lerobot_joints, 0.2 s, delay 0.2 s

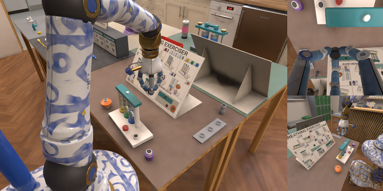R joints -35 17 -10 104 3 60 -32, 446 190 192, 0 0 -100, 57 82 0, 20, tips 0 -18 146, 15 9 146, -16 10 146. Torso joints 503. Base. Camera 44 -307 658, 47 64 -61, 79 -61 -3
{"j1.pos": -34.9, "j2.pos": 16.9, "j3.pos": -10.3, "j4.pos": 103.5, "j5.pos": 3.4, "j6.pos": 59.6, "j7.pos": -31.9, "grip.pos": 14, "thumb_x.pos": 0.0, "thumb_y.pos": -17.8, "thumb_z.pos": 146.4, "index_x.pos": 15.4, "index_y.pos": 8.8, "index_z.pos": 146.0, "middle_x.pos": -15.9, "middle_y.pos": 9.7, "middle_z.pos": 146.0, "t1.pos": 502.7, "forward.pos": 0.0, "left.pos": 0.0, "turn_left.pos": 0.0}

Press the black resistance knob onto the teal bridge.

{"j1.pos": -39.2, "j2.pos": 11.5, "j3.pos": -3.5, "j4.pos": 104.4, "j5.pos": 0.9, "j6.pos": 64.1, "j7.pos": -44.1, "grip.pos": 4, "thumb_x.pos": 0.0, "thumb_y.pos": -5.4, "thumb_z.pos": 140.7, "index_x.pos": 0.4, "index_y.pos": 0.3, "index_z.pos": 137.5, "middle_x.pos": -0.8, "middle_y.pos": 0.9, "middle_z.pos": 137.4, "t1.pos": 502.7, "forward.pos": 0.1, "left.pos": -0.2, "turn_left.pos": 0.0}
